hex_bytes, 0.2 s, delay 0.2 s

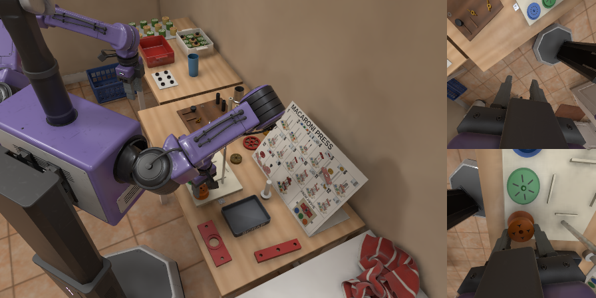R -31 992 696, 1 100 -1, 76 0 65, 50. L -282 717 915, 0 100 0, -32 0 -95, 40. Base. Camera 1825, 4 74 67, 100 -5 0

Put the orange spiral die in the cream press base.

8017FF83B80080080093B80080080080080080093D800800800
